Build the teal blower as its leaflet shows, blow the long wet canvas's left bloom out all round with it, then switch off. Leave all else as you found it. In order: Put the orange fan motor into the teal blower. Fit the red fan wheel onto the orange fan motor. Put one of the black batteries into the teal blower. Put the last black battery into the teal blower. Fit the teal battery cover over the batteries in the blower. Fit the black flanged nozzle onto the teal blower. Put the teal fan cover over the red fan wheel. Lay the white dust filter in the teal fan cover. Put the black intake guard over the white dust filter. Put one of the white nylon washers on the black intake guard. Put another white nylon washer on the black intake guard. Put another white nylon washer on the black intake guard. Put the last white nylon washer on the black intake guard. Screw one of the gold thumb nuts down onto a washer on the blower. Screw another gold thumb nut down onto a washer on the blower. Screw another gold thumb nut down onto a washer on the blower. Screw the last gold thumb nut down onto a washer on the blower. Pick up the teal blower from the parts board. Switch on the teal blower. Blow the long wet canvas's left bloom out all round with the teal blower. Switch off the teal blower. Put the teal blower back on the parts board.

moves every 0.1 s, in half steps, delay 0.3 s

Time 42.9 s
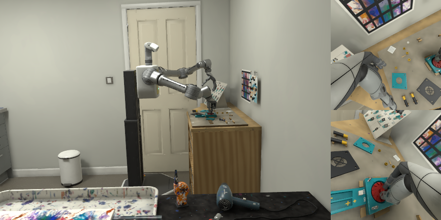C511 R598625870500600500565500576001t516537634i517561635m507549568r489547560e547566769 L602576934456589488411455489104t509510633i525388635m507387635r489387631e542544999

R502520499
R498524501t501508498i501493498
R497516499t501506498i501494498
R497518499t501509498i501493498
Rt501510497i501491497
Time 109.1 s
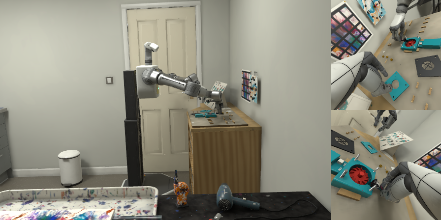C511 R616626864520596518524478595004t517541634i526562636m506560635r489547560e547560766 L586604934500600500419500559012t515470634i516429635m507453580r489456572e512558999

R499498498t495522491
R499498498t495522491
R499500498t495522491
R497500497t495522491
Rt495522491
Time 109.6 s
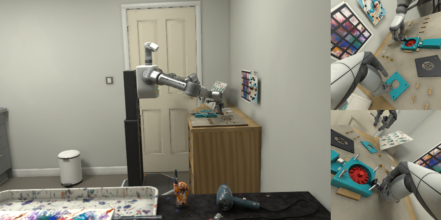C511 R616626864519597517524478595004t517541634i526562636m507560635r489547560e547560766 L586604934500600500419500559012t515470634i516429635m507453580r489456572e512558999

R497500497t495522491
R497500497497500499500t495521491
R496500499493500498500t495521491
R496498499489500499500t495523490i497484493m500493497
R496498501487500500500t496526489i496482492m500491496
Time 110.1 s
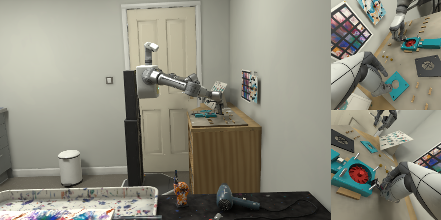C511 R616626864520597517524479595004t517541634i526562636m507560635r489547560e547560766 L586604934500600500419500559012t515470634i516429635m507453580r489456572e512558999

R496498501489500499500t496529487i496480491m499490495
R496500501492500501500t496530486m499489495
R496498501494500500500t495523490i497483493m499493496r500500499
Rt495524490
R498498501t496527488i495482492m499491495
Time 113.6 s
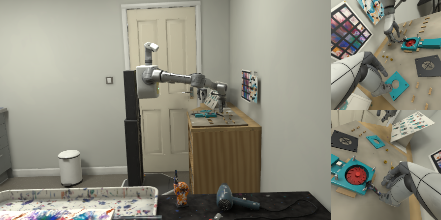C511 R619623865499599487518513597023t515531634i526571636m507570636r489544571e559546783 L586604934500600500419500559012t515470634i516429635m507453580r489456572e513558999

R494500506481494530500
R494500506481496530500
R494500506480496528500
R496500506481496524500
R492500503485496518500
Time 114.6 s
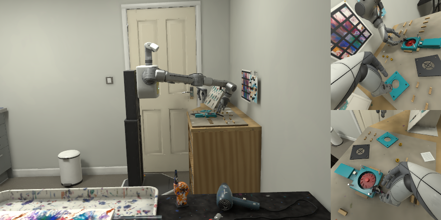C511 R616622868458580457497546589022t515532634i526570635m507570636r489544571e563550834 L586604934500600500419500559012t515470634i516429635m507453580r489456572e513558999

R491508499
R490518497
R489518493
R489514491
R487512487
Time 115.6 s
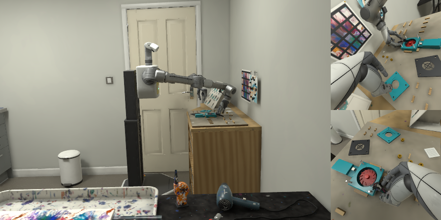C511 R615629866459580457497546589022t515532634i526570635m507570636r489544571e563553831 L586604934500600500419500559012t515470634i516429635m507453580r489456572e513558999

hold
hold
Rt500503500i500498500m500496500
Rt501504500i500496500m500494499
Rt501504500
Rt501504500i500496500m500495500
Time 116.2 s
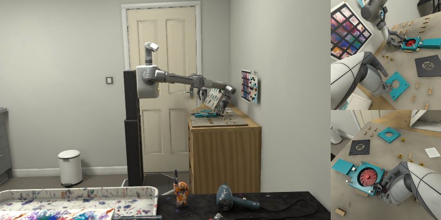C511 R614628866459580457497546589021t516532634i526569635m507569636r489544571e563553831 L586604934500600500419500559012t515470634i516429635m507453580r489456572e513558999

Rt501504500i500496500m500496500
Ri500496500m500496500
Rt500499500i500496500m500499500
Rt500501500i499500500
Rt501514495i498495498m500494497r500500499
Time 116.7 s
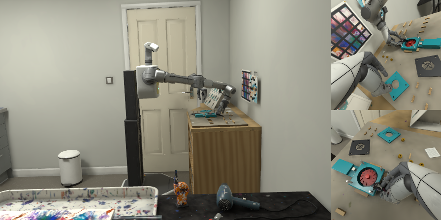C511 R614628866458580457497546589010t516537634i526564635m507562635r489544571e563553831 L586604934500600500419500559012t515470634i516429635m507453580r489456572e513558999

Rt503528489i498490496m499488494r500500497
Rt504535483i497484493m499484491
Rt504532485r500500497
Rt503532485m498484491r500500497
Rt503531486r500500497
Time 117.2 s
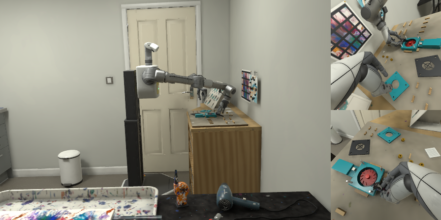C511 R614628866459580457497546589006t517539634i525562635m507561635r489544569e563553831 L586604934500600500419500559012t515470634i516429635m507453580r489456572e513558999

Rt503531486r500500497
Rt503532485m500485492r500501497
Rt503532485m501487494r500501497
R493494498t503532485i498484493r500501497
R493486498t503532485
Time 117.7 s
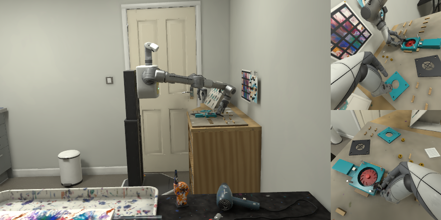C511 R614628866459580457497546589004t517540634i525562635m505559634r489544565e563553831 L586604934500600500419500559012t515470634i516429635m507453580r489456572e513558999

R494480496503500497500t502530485m498486492r500501498
R492480494510500492500t501525489i498488495m498488493
R491486492518500485500t500520492i498491497m498490495r500501500
R492490494523498482500t500514495i498493498m499492497r500500501e501486411
R494492494525498481500t499509497i499496499m499495498r500500502
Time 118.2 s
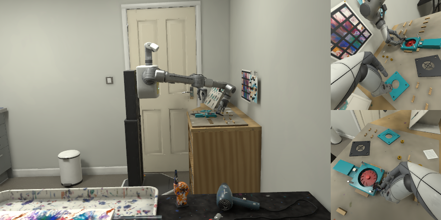C511 R615626867460581458498545589003t517541633i526561634m508560635r489545561e563551827 L586604934500600500419500559012t515470634i516429635m507453580r489456572e513558999

R494492496525498479500t498503499i500498499m500498499r500499503
R494492496525498479500t498503499r500499504
R494494496525498481500t498504499r500499504
R494496494527500480500t498506499m500497499
R494494494526500478500t498506498
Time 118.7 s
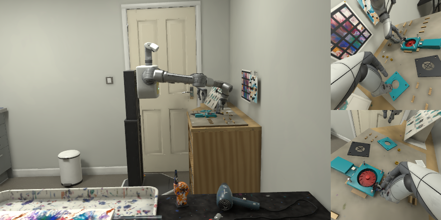C511 R614624866477594475502526597005t517540634i525561635m507560635r489545563e563548802 L586604934500600500419500559012t515470634i516429635m507453580r489456572e512558999

R493496492525498479500t498506498r500500501
R492496494523498482500t498506498
R492498496518498485500t498505499
Rt500505499i499498500
Rt500503499i499498500m500499499
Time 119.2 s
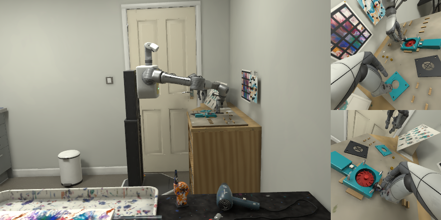C511 R614623866497600500503500600002t517541633i526561634m507559635r489545567e557552781 L586604934500600500419500559012t515470634i516429635m507453580r489456572e512558999

R499498498t499496501i500503501m500501501r500499504
Rt500499502i501500501m500498502
Ri501498501
Rt500502500m500497500
Rt500503500i500495500e500516506
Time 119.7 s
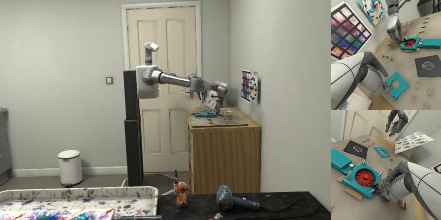C511 R614624866500600504502496600000t518544633i525560635m507558634r489544569e555554779 L586604934500600500419500559012t515470634i516429635m507453580r489456572e512558999

Rt501512496i499495498m499493497r500500499e495528504
Rt503523490i497490495m499489494r500500497e493536504
R498498501493498504500t502518492i498493496m499492495
R501498504482496515500t499502498i499502499m500504499r500500499
R505496509475496519500t497487501i501509500m500515501r500500502
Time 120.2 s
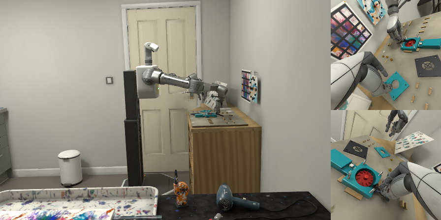C511 R614623866500600504502496600000t518547634i526556635m506554635r489544571e555556778 L586604934500600500419500559012t515470634i516429635m507453580r489456572e513558999

R504498511472494522500t497482501i500512501m501517502r500500503
R503498508472494522500
R504496505472494522500t499492501
R504496505471494520500i500501500
R503498508471494520500
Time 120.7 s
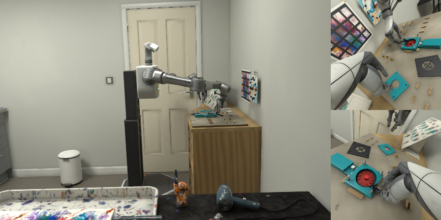C511 R614624867483597482496518598019t516534634i526569636m507568635r489544571e561554796 L586604934500600500419500559012t515470634i516429635m507453580r489456572e513558999

R501500508475494519500
R510492509480494511500
R506490506482496508500e471514658
R489500498486498509500e469522625
R474512492e485512562
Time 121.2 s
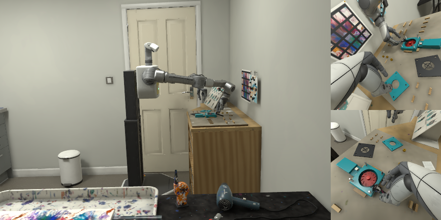C511 R616623869468585459486538591022t515531635i526570636m507570635r489544571e564551827 L586604934500600500419500559012t515470634i516429635m507453580r489456572e513558999

Re497504516
hold
hold
hold
hold
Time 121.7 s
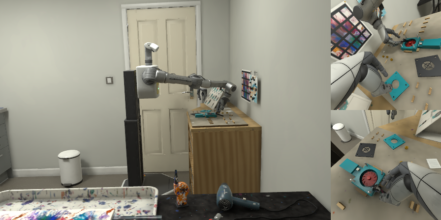C511 R616623869464581454484543589022t515531635i526570636m507570635r489544571e560554843 L586604934500600500419500559012t515470634i516429635m507453580r489456572e513558999

R489496498500500500500
Re498498511
R488496496
hold
hold
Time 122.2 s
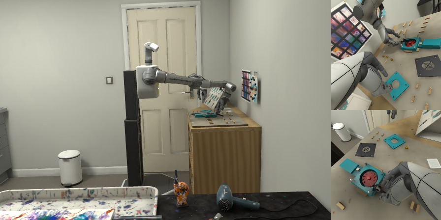C511 R615623869464581454483543589022t515531635i526570636m507570635r489544571e560554844 L586604934500600500419500559012t515470634i516429635m507453580r489456572e513558999

hold
R489506493
R487516492
R487518492e501518483
R487514492e505520466
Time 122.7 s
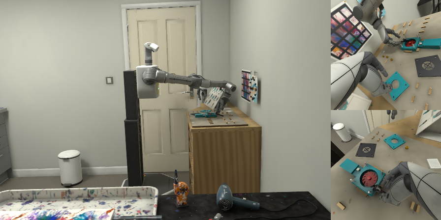C511 R615624869464581454483543589022t515531635i526570636m507570635r489544571e559554845 L586604934500600500419500559012t515470634i516429635m507453580r489456572e513558999

R488512489e504516469
R488510489e502510480
R489504493e500504494
hold
hold
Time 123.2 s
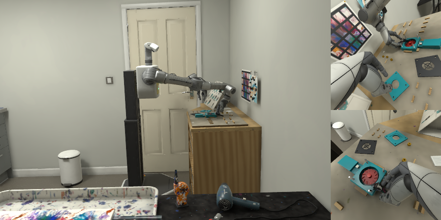C511 R614628867464581454483543589022t515531635i526570636m507570635r489544571e560557839 L586604934500600500419500559012t515470634i516429635m507453580r489456572e513558999

hold
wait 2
Rt501505500i500495500m500496500
Rt501506500i500494500m500495500
Rt501506500i500494500m500495500
Rt501505500i500493500m500494500
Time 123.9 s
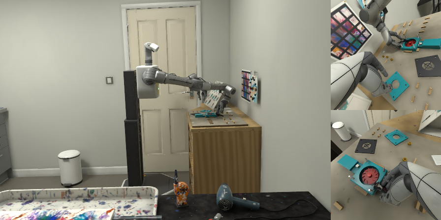C511 R614629867464581454484543589021t515532635i526569636m507569635r489544571e560558837 L586604934500600500419500559012t515470634i516429635m507453580r489456572e513558999

Rt500501500i500493500m500494500
Ri499499499m500494499
Rt501510497i499495498m499497498
Rt503525491i498491496m499493496r500500497
Rt505536484i497484494m499488493
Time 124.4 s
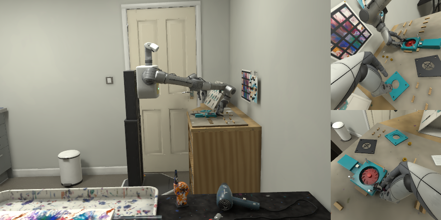C511 R614629867464581454484543589010t516535635i526561637m507562636r489544571e560558837 L586604934500600500419500559012t515470634i516429635m507453580r489456572e513558999

Rt505537483i496482492m499485492r500500497
Rt504535483i496481492r500500497
Rt504535484r500500497
Rt504535483r500500497
Rt504535483r500501497
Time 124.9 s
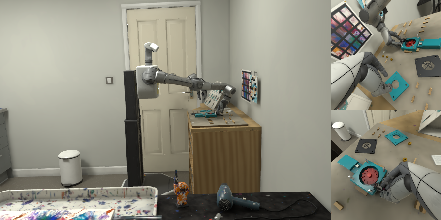C511 R614629867464581454484543589007t517539634i526561636m507562635r489544568e560558837 L586604934500600500419500559012t515470634i516429635m507453580r489456572e513558999

Rt504536483i493483493r500501497
Rt504535483r500501497
Rt504535483i494482492r500501497
R490490497t504535484
R490484497t504535484r500501498
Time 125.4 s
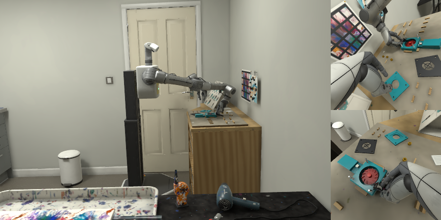C511 R614629867464581454484543589007t517539634i526561636m507561635r489545563e560558837 L586604934500600500419500559012t515470634i516429635m507453580r489456572e513558999

R492482494t504535483r500501499
R492484494t504535483
R490488497t504534483
Rt504534483
Rt503534483
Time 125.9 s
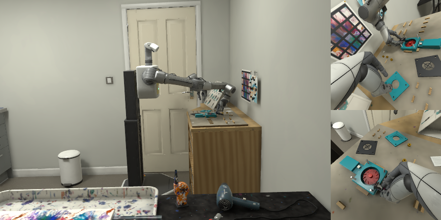C511 R614626867465581454484543589006t517539634i524562636m507561635r489546560e561558833 L586604934500600500419500559012t515470634i516429635m507453580r489456572e513558999

Rt503534484
Rt503534484
Rt503534484
R494498496t503534484
Rt503534484
Rt503534484
Rt502534484
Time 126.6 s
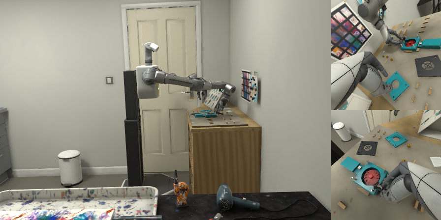C511 R614626867464581454484543589006t517539634i524562636m507561635r489546560e562558831 L586604934500600500419500559012t515470634i516429635m507453580r489456572e513558999

Rt502534484
Rt502534484
R494496496505502496500t502534484
R494492496513504489500t502534484
R494492494518504485500t502534484
R494492494520504485500t502534484e497514423
R495492498520504485500t501534484e495510434
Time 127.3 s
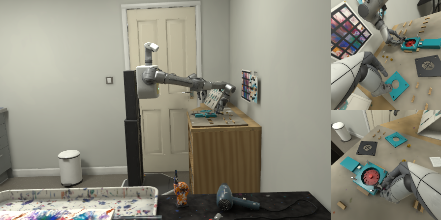C511 R614626867466583456485541590006t517539634i524562636m507561635r489546560e562559823 L586604934500600500419500559012t515470634i516429635m507453580r489456572e513558999

R495492498521504487500t501534484
R494494496521504487500t501534484
R494494494520504485500t501534484
R493496492520504485500t501534484
R495496491520504485500t501534484
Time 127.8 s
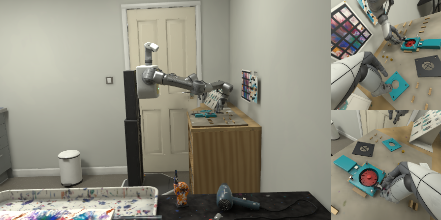C511 R614624867476593471492528596006t517539634i524562636m507561635r489546560e561563806 L586604934500600500419500559012t515470634i516429635m507453580r489456572e512558999

R495496491520504485500t501534484
R494496494520504485500t500534484
R494498494521504487500t500534484
R496498493521504487500t500534484
R496500493515504489500t500534484
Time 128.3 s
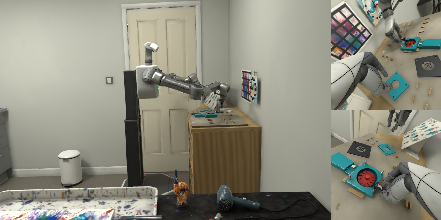C511 R614624866490599490499510599006t517539634i524562636m507561635r489546560e555569790 L586604934500600500419500559012t515470634i516429635m507453580r489456572e513558999

Rt500534484
Rt500534484
Rt500534484
Rt500534484
R497498497t499533484
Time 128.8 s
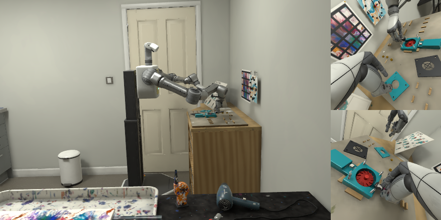C511 R613624866500600504503496600006t517539634i524562636m507561635r489546560e549575782 L586604934500600500419500559012t515470634i516429635m507453580r489456572e512558999

Rt499533484
R499500498502500499500t499533484
Rt499534484
R499498498t499534485
Rt499534485
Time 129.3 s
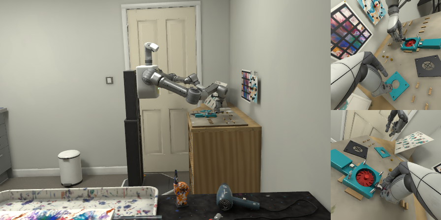C511 R613624866500600504502496600006t517539634i524562636m507561635r489546560e549575782 L586604934500600500419500559012t515470634i516429635m507453580r489456572e513558999

Rt499534484
Rt498534484i498481492
R497500499503500508500t498534484
R499504496505502515500t498534484i497482492
R501504496506502519500t498534484i496484493
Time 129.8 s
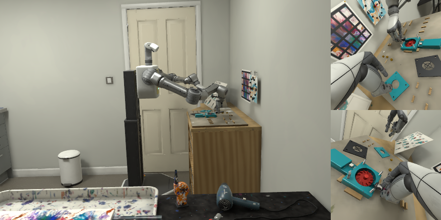C511 R614624866500600505502495600007t517539634i524562636m507561635r489546560e549575782 L586604934500600500419500559012t515470634i516429635m507453580r489456572e513558999

R499502496506502517500t498534484
R497500497503502509500t498534484i496483493
Rt498534484i495484493
Rt498534484
R497498499t498534484
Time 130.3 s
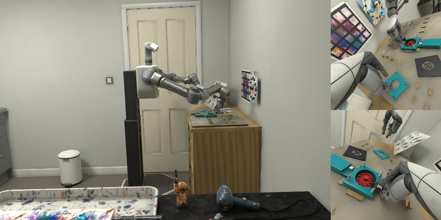C511 R613625866488599509504492600006t517539634i527561636m507561635r489546560e551575785 L586604934500600500419500559012t515470634i516429635m507453580r489456572e513558999

Rt498534484i496483493
Rt498534484
Rt498534484i497482493
R499498498t498534484i497481492
Rt498534484i497482492
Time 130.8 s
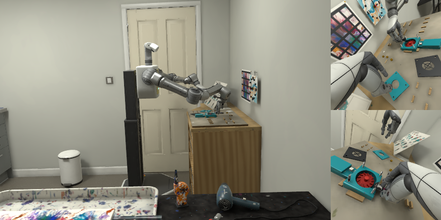C511 R613625866487599509505491599007t517539634i525562636m507561635r489546560e551575785 L586604934500600500419500559012t515470634i516429635m507453580r489456572e512558999

R497498499t498534484i496483493
Rt498534484
Rt498534484
R498498501494500500500t498534484
R497498503484498497500t498534484
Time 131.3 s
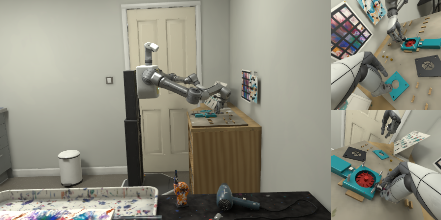C511 R614625866487599509505491599006t517539634i527561636m507561635r489546560e551575785 L586604934500600500419500559012t515470634i516429635m507453580r489456572e512558999

R498498505482498496500t498534484
R497500503t498534484
R496502499497500499500t498534484
R497502497t498534484
R499502496t498534484
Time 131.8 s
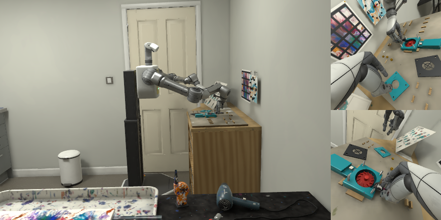C511 R614625866488599500504500600006t517539634i527561636m507561635r489546560e553573787 L586604934500600500419500559012t515470634i516429635m507453580r489456572e512558999

R499502498t498534484
Rt498534484
R499500498t498534484
R501500497t498534484
Rt498534484
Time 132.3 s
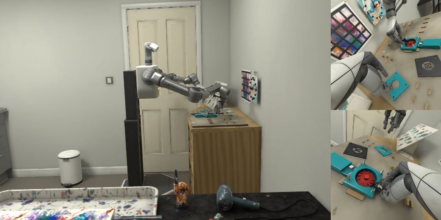C511 R614626866488599499504501600006t517539634i527561636m507561635r489546560e553573788 L586604934500600500419500559012t515470634i516429635m507453580r489456572e513558999

R499500498t498534484
Rt498534484
R497502497t498534484
R496502495t498534484
R496500495497500499500t498534484
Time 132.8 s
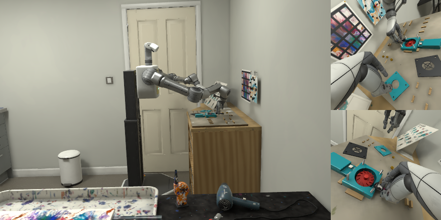C511 R614626866488599499504501600006t517539634i527561636m507562635r489546560e553573788 L586604934500600500419500559012t515470634i516429635m507453580r489456572e513558999

R497502497494500500500t498534484
R496502499489500499500t497534484
R494502502489500499500t497534484
R494502502489500499500t497534484
R496502499489500499500t497534484
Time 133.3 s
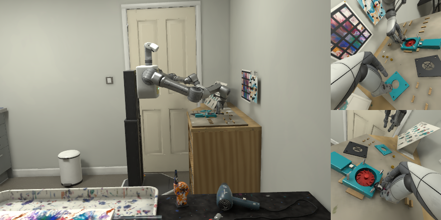C511 R614626866488599495504506600006t517539634i527561636m507562635r489546560e554572789 L586604934500600500419500559012t515470634i516429635m507453580r489456572e513558999

R497502499492500501500t497534484
Rt497534484
R499502498t497534484
Rt497534484
R497500499501500496500t497534484
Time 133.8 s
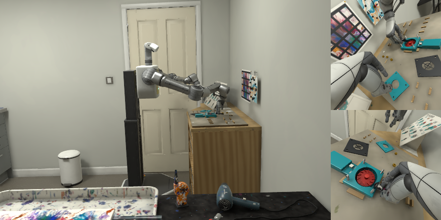C511 R614626867488598487504514599006t517539634i527561636m507562635r489546560e555570792 L586604934500600500419500559012t515470634i516429635m507453580r489456572e513558999

R493498498502500487500t497534484
R490500497502500482500t498534484e488506472
R490502497503500484500t498534484
R491504499502500489500t497534484
Rt497534484
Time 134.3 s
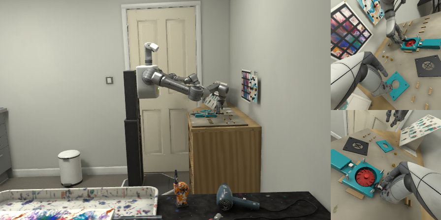C511 R614626867494599488505512599006t517539634i527561636m507562635r489546560e554571790 L586604934500600500419500559012t515470634i516429635m507453580r489456572e513558999

R495504498t497534484
Rt497534484
Rt497534484
Rt497534484 L501502489499496498500
Rt497534484 L506508473497488492500
Rt497534484 L510518454496480489500
